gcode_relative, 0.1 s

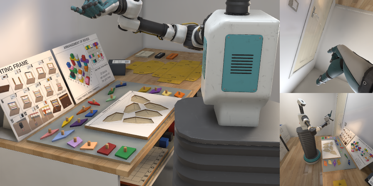R 481 -271 1441, 63 41 66, 27 68 -68, 72, tips 15 -12 123, 15 106 124, 6 44 75, -10 40 66, -21 39 60. Base. Camera 175 1031 1567, 7 -94 -34, -100 -8 0

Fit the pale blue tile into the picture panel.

G91 G1 X10.5 Y-15.8 Z-8.7 A11.0 B5.9 C1.0 S71.7
